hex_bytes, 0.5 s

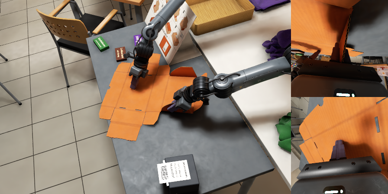R -180 1035 877, -38 88 -28, 38 42 82, 0. L 3 1002 706, -59 80 14, -23 0 -97, 8. Base. Camera 1052, -9 79 61, 99 11 0

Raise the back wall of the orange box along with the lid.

8008008007FF8057F1FFF4E47FD806804BD6803FFF800800800
